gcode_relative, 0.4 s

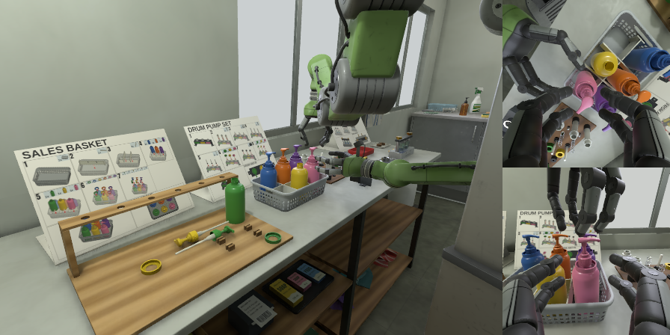R 475 -60 988, 95 29 -5, 30 -96 1, 68, tips 19 -42 147, 18 42 147, -18 42 147, -18 -42 146. L 516 -35 1054, 1 2 -100, 53 85 2, 40, tips 18 28 147, 18 -28 147, -18 -28 147, -18 28 147. Base. Camera -283 589 1276, 86 -40 -31, -42 -91 0

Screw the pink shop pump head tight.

T1 G91 G1 X2.3 Y-4.6 Z-14.2 A-1.5 B6.0 C3.9 S68.2
T2 G91 G1 X-2.7 Y-2.9 Z-4.5 A-0.3 B0.2 C1.4 S40.0
